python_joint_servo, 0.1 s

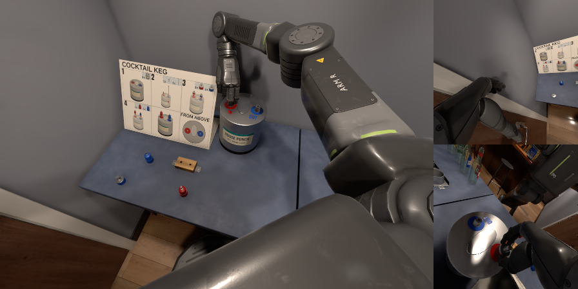R joints 92 24 -110 36 125 -112 -149, 514 -283 223, 0 0 -100, -94 33 0, 24, tips 15 27 124, 24 65 125, 6 66 125, -10 42 56, -22 42 51. L joints 9 127 29 99 121 -82 25, 344 354 611, 0 0 -100, -100 0 0, 96, tips 15 12 123, 21 -106 124, 4 -106 125, -13 -107 122, -28 -104 102. Torso joints 379. Base. Head -23 54. Camera 59 -28 661, 53 -23 -81, -40 -92 0
right.servo_j([1.604, 0.413, -1.919, 0.620, 2.188, -1.962, -2.592])
right.gripper.move(0.024)
right.move_thumb(0.015, 0.027, 0.124)
right.move_index(0.024, 0.065, 0.125)
right.move_middle(0.006, 0.066, 0.125)
right.move_ring(-0.010, 0.042, 0.056)
right.move_little(-0.022, 0.042, 0.051)
left.servo_j([0.163, 2.218, 0.507, 1.729, 2.120, -1.425, 0.431])
left.gripper.move(0.096)
left.move_thumb(0.015, 0.012, 0.123)
left.move_index(0.021, -0.106, 0.124)
left.move_middle(0.004, -0.106, 0.125)
left.move_ring(-0.013, -0.107, 0.122)
left.move_little(-0.028, -0.104, 0.102)
torso.move(0.379)
base.move(0.000, 0.000, 0.000)
head.move(-0.408, 0.950)

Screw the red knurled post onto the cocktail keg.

right.servo_j([1.594, 0.414, -1.917, 0.618, 2.182, -1.955, -2.596])
right.gripper.move(0.009)
right.move_thumb(0.016, 0.040, 0.120)
right.move_index(0.023, 0.059, 0.123)
right.move_middle(0.006, 0.058, 0.122)
right.move_little(-0.021, 0.041, 0.051)
